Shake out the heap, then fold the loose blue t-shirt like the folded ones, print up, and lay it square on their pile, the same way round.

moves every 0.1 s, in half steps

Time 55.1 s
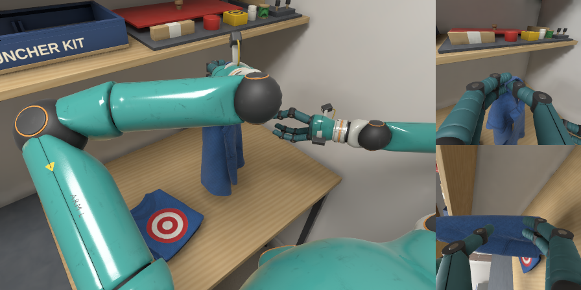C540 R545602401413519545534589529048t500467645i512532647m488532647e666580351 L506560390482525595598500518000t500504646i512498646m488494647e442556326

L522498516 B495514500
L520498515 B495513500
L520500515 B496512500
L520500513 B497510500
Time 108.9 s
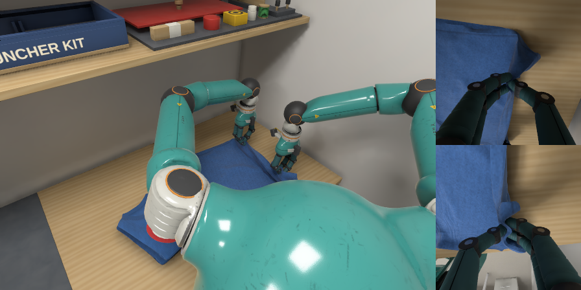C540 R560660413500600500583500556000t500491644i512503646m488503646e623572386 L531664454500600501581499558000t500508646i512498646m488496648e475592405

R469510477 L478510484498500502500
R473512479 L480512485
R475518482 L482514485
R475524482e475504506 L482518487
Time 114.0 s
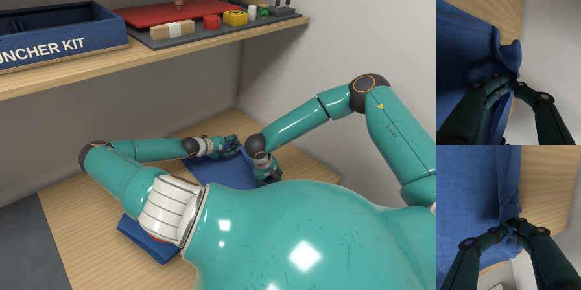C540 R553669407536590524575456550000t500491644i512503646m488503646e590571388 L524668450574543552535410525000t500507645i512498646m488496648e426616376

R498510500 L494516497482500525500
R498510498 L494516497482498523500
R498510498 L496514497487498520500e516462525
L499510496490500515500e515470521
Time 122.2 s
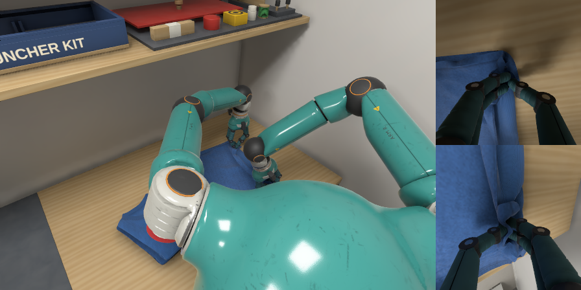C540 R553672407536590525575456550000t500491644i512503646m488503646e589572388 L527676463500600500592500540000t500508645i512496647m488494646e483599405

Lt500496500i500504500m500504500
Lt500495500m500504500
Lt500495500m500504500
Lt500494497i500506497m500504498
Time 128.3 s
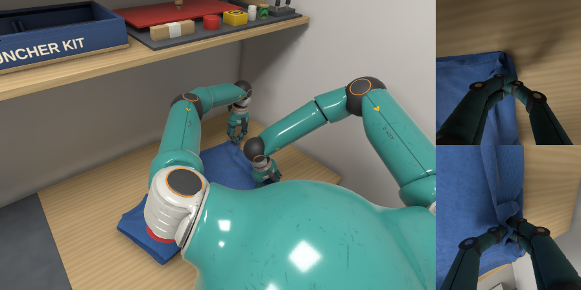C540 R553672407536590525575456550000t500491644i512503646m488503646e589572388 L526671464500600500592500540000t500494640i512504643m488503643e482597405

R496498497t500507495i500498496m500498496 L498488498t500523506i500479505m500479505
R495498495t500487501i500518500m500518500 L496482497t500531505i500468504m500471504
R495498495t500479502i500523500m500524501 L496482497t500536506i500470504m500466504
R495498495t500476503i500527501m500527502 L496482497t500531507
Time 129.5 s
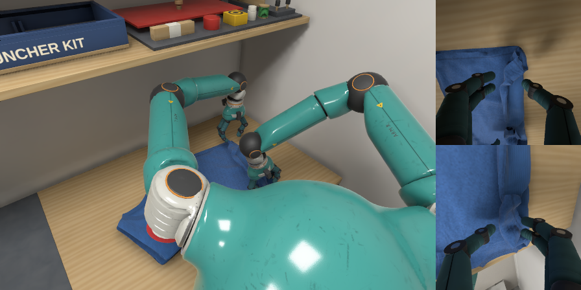C540 R546665402532592522577461551043t500469645i512529646m488529647e588569387 L519660457500600501590500544044t500531646i512470647m488470647e469589404

R470460483487498516500e523474496 L471484465498494500500
R469462489484496522500 L475488468498496500500t500499500
R467464493482494525500 L476490470500496500500m500501499
R468470497482496523500 L482492475500496500500
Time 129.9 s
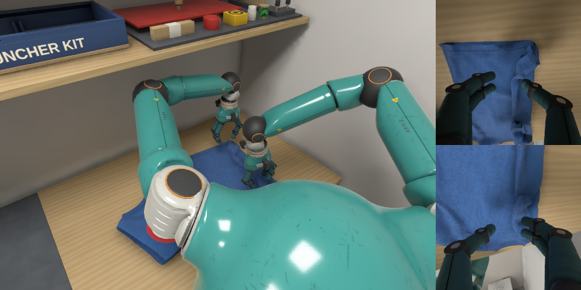C540 R539657399516598511580481557043t500469645i512529646m488529647e594566387 L514657450500600501588499547043t500530646i512470647m488471647e459585401

R472474500487496518500 L487494482
R482484501490498511500 L494498489498498500500
R494494501495500505500 L497500495
hold
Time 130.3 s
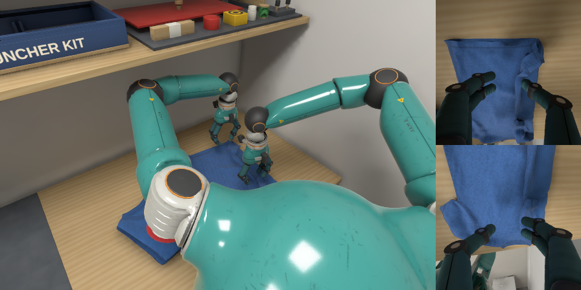C540 R536654399509599505580490559043t500469645i512529646m488529647e598567387 L512657448501600500588500548042t500530646i512470647m488471646e456585400

hold
hold
B500500505
B499499517
B499498535
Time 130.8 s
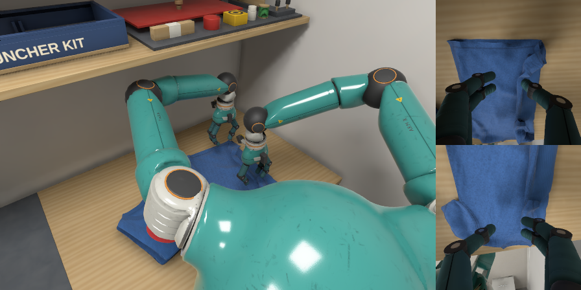C540 R534654399508599506579490561043t500469645i512529646m488529647e596567388 L510657448500600500587500550042t500530646i512470647m488471646e454585398

B499498551
B499497560
B498497563
B498497560
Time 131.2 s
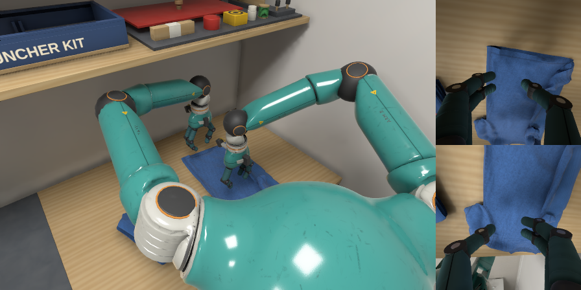C540 R518654396508599507567490573043t500469645i512529646m488529647e582567396 L486657439501600500577500564042t500530646i512470647m488471646e441585381

B499498551
B499498536
B500499518
L502500500
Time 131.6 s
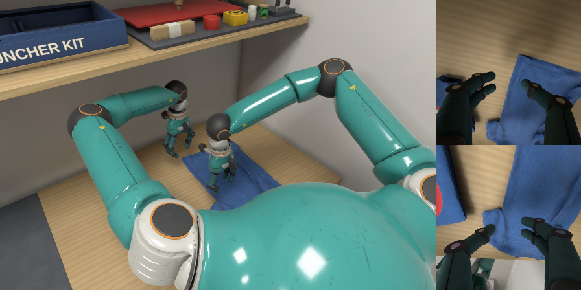C540 R509654392507599508559490580043t500469645i512529646m488529647e572567399 L472657431501600500569499572042t500530646i512470647m488471646e433585368

hold
hold
hold
R500504488500504502500 L502504502500502500500
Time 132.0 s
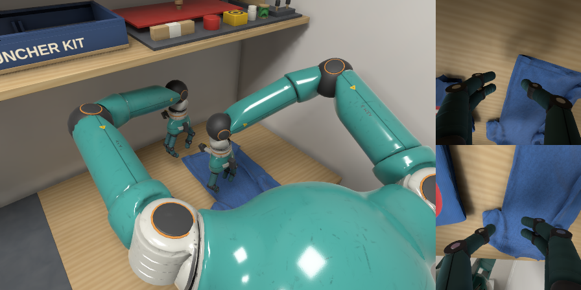C540 R509654392507599508559490580043t500469645i512529646m488529647e572567399 L472657432501600500569500572042t500530646i512470647m488471646e433584368

R500508474498508502500 L503508509500506498500
R500514460495512503500 L504514513502510498500
R501520454495516505500 L504518513502512498500
R501526454495518505500 L504524513502514498500
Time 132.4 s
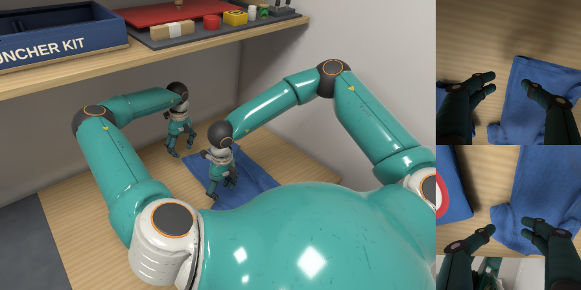C540 R509657384505600505566493575043t500470645i512529646m488529647e571567399 L473659434502600501574498567042t500530646i512470647m488471646e434586370

R501528458495518505500 L504526513502514498500
R501532466495518505500 L504528511502514498500
R502534476495518503500 L505530509503514496500
R501536482495514503500 L503534507502510498500
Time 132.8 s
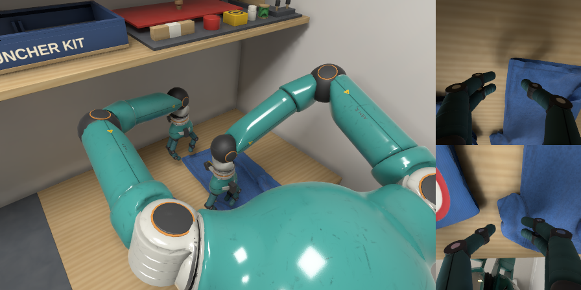C540 R509664376502600501576498565043t500470645i512529646m488529647e569571399 L474666436504600502581496559042t500530646i512470647m488471646e436591371

R498536489497510504500 L501534506502506498500
R499542494 L501538504
R499544496e484522497 L500540502500502500500
R498538498 L500534502
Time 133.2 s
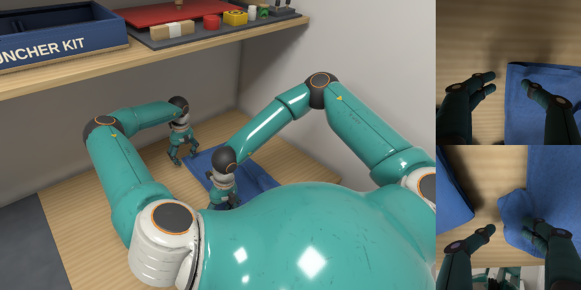C540 R509673374500600500578500562043t500469645i512529646m488529647e567576400 L474674437504600503582495556042t500530646i512470647m488471646e437595372

R498528500 L500524500
R500516498 L500516500
L500504500
hold
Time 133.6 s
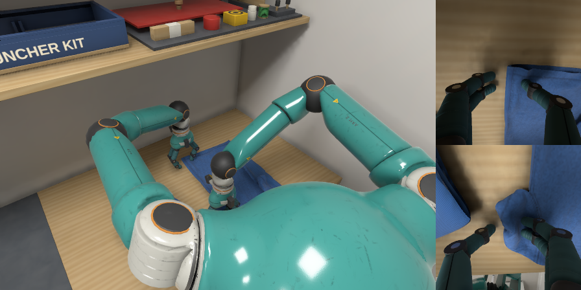C540 R509676374500600500578500562042t500470645i512529646m488529646e566578399 L474677437504600503583495556042t500530646i512470647m488471646e438597372

Ri500500501
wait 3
L500498502
hold
hold
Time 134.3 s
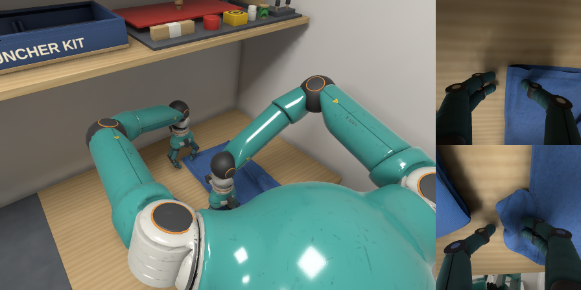C540 R509676374500600501578499562042t500470645i512529646m488529646e566578399 L474677437504600503583495556042t500530646i512470647m488471646e438597372

Ri500500501m500501501
hold
R502506500t500505500i500495500m500496500 Lt500495500i500506500m500504501
Rm500495500 L502502502
R504506503t500505500i500495500 L502504502t500495500i500506500m500505500
R504506503t500505500i500496500m500496500 L504502503t500495500i500506500m500506500
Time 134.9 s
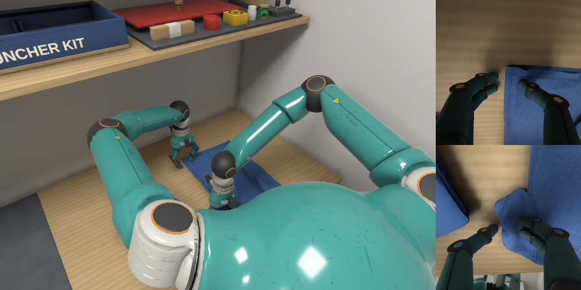C540 R509676375501600501578499562033t500475645i512525646m488525646e566578399 L475677438504600503583495556032t500525646i512476647m488475647e438597372

R504506503t500505500i500496500m500496500 L504500503t500495500i500506500m500506500
R504504503t500505500i500496500m500496500 L504500503t500495500i500506500m500506500
R504504503t500505500 L502500502t500495500i500506500m500506500
Rt500505500i500496501m500496501 L502500502t500495500i500506500m500506500
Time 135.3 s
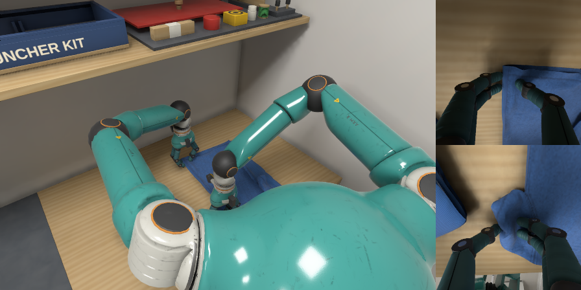C540 R510676375500600500578499562023t500481645i512521646m488521646e567578400 L475677438504600503583495556019t500519646i512483647m488482647e439597373

R504504501t500505500 L504500503t500495500i500506500m500506500
R504504503t500505500i500496501m500496501 Lt500495500i500506500m500506500
R504506503t500505500i500496500m500496500 L502500502t500495500i500506500m500506500
R504506501t500505500i500495500m500495500 L501500504t500495500i500506500m500506500
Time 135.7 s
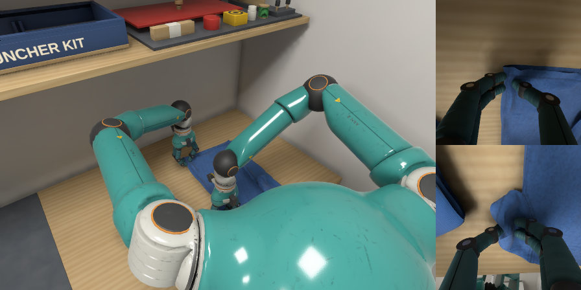C540 R510676376500600500578500562013t500486645i512517646m488517646e568578400 L476677438504600503583495556007t500513646i512490647m488489647e439597373

R504506501t500505500i500496500m500495500 Lt500495500i500507500m500506500
R504506501t500505500i500496500 L504500503t500495500i500507500m500506500
R504506503t500505500i500496501m500496501 Lt500494499i500507499m500506499
Rt500505500m500496501 L504502503t500494499i500506499m500507499
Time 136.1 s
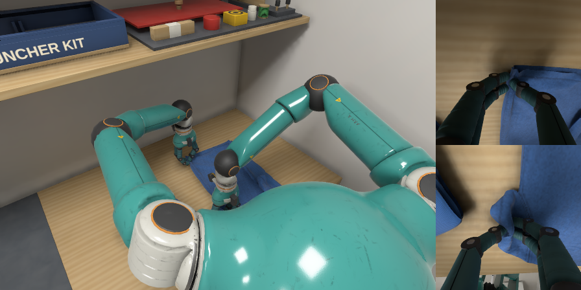C540 R511676376500600500578500562003t500491646i512512646m488512646e568578400 L477677439504600503583495556000t500511646i512495648m488494647e440597373

R504504501t500505500i500496501 Lt500497499i500504498m500503499
R502506500t500506499i500496500m500495500 Lt500485493i500513494m500512495
Rt500507499i500495500m500495500 Lt500474485i500523488m500520489
Rt500502499i500497500m500499500 Lt500466478i500529483m500526484
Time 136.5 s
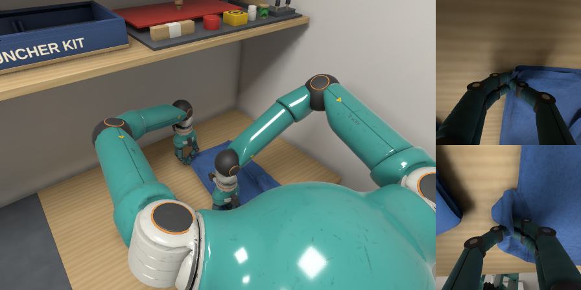C540 R511676377500600500578500562000t500493647i512510647m488510647e569577401 L477677439504600503583495556000t500509646i512497647m488497647e440598374

Rt500515493i500490496m500490496
Rt500526484i500481491m500481491 Lt500468479i500526484
Rt500534476i500474486m500474486
Rt500533477
Ri500475487
Rt500532478
R502498500 L500494500
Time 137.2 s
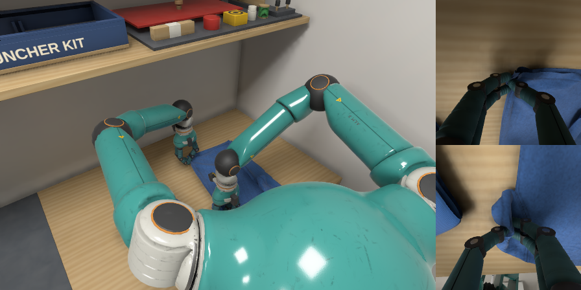C540 R511676377500600500578500562000t500495646i512509646m488509646e569578401 L477677439504600503583495556000t500508646i512497647m488498646e440598374

R502488500498500502500 L500486500
R504474503497500504500 L504476503m500523486
R506464503497500506500 L506470503
R507460505495500507500 L508470503
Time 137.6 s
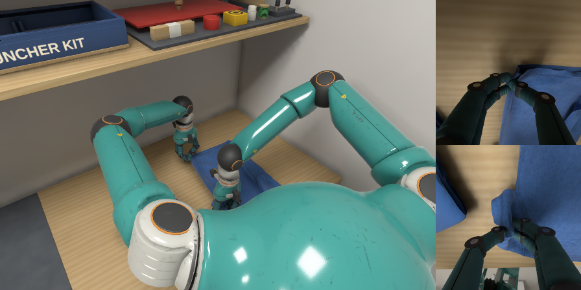C540 R512671377498600499578503562000t500495646i512509646m488509646e572575401 L478673439504600503583495556000t500508646i512497647m488498646e440595374

R509464507493500509500 L509474506
R515466510490502511500 L513476508500500502500
R520466515488504512500 L517478511497500504500
R527468519488502514500 L520480513497500504500
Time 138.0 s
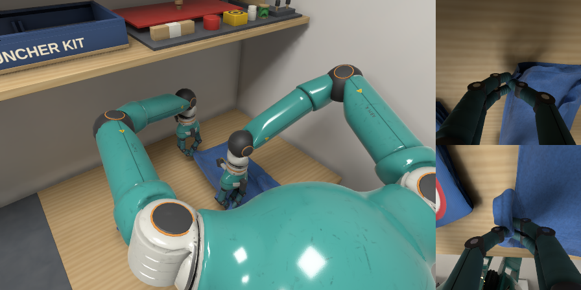C540 R515663379490599492579513560000t500495646i512509646m488509646e584572404 L480667441503600502583496556000t500508646i512497647m488498646e443593375

R531474521489502517500 L522482516497500504500
R531482523487504516500 L522488516497500504500
R531490523488502514500e574510504 L522494516497500504500
R533498523488502514500 L523498518497500504500
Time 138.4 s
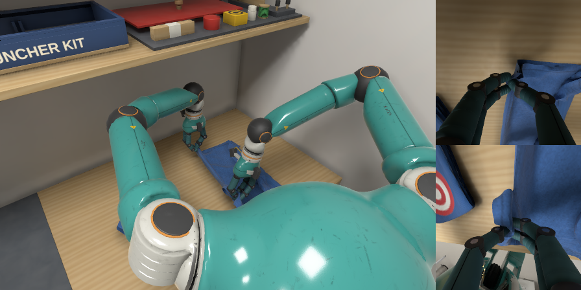C540 R521659384478596484577528557000t500495646i512509646m488509646e601573406 L485664444500600500583500556000t500508646i512497647m488498646e450592379

R534504526487502516500 L523502518497500506500
R534508526487502518500 L526506516
R536510526487502518500 L526506516497500504500
R534512526489502517500 L523508518497500504500
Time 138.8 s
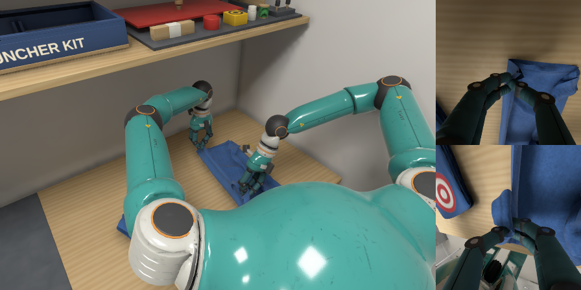C540 R529660389465591475574543553000t500495646i512509646m488509646e618580405 L490665448497600498583503556000t500508646i512497647m488498646e459593383

R531516523489502517500 L522510518499500504500
R527520521487500516500 L520514515499500504500
R525524518490500515500 L518516513
R524530516490500513500 L518522511
